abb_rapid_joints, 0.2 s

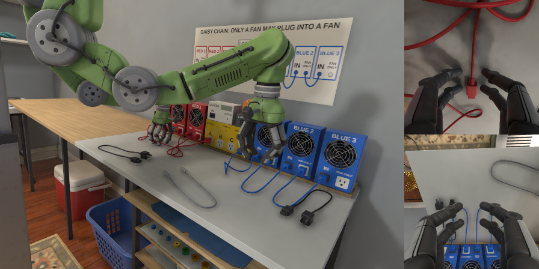R joints 44 -25 73 68 122 149 -14, 367 -456 154, 9 0 -100, 0 100 0, 30, tips 18 -23 146, 18 23 147, -18 23 147, -18 -23 146. L joints -13 9 19 74 129 130 153, 514 114 16, -1 7 -100, -99 -14 0, 34, tips 18 25 146, 18 -25 146, -18 -25 147, -18 25 146. Torso joints 763. Base. Camera -167 -702 344, 74 62 -26, 65 -75 9
T_ROB_R: MoveAbsJ [44.2,-24.6,73.3,68.3,122.3,149.4,-14.1], vmax, fine, tool0;
T_ROB_R: g_MoveTo 30.1;
T_ROB_R: Set_thumb [18.4,-23.1,146.3];
T_ROB_R: Set_index [18.4,22.9,147.0];
T_ROB_R: Set_middle [-18.4,23.4,146.6];
T_ROB_R: Set_ring [-18.4,-23.1,146.4];
T_ROB_L: MoveAbsJ [-12.9,9.5,18.9,73.7,129.4,129.5,153.4], vmax, fine, tool0;
T_ROB_L: g_MoveTo 33.6;
T_ROB_L: Set_thumb [18.5,24.8,146.3];
T_ROB_L: Set_index [18.4,-24.8,146.1];
T_ROB_L: Set_middle [-18.4,-25.2,146.7];
T_ROB_L: Set_ring [-18.4,25.2,146.4];
Set_torso [763.1];
Set_base [0.0,0.0,0.0];

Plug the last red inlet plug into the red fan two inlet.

T_ROB_R: MoveAbsJ [44.1,-24.6,73.3,68.3,122.3,149.5,-14.1], vmax, fine, tool0;
T_ROB_R: g_MoveTo 30.3;
T_ROB_R: Set_thumb [18.4,-23.4,146.1];
T_ROB_R: Set_ring [-18.4,-23.5,146.0];
T_ROB_L: MoveAbsJ [-13.0,9.5,18.7,73.5,129.4,129.3,153.6], vmax, fine, tool0;
T_ROB_L: g_MoveTo 25.8;
T_ROB_L: Set_thumb [18.5,20.7,146.3];
T_ROB_L: Set_index [18.4,-20.8,146.2];
T_ROB_L: Set_middle [-18.4,-20.2,146.7];
T_ROB_L: Set_ring [-18.4,20.2,146.4];
Set_base [0.0,0.1,0.0];
